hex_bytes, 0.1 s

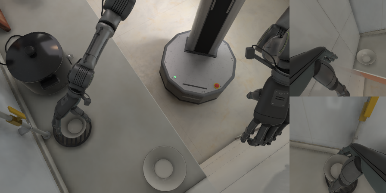R -294 992 213, 16 90 -40, -92 -1 -39, 106, tips 12 -4 149, 27 124 148, 4 117 152, -17 109 148, -34 124 122. L 309 684 174, 0 100 0, 22 0 98, 114, tips 18 13 147, 25 -124 148, 5 -124 149, -15 -125 145, -33 -123 122. Camera 1918, 0 94 33, 100 0 0

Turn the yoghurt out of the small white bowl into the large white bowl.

7878468717E7824827338800800800800800800800800800800800800800800800800800800800800800000800800800800800800800800800800800800800800800
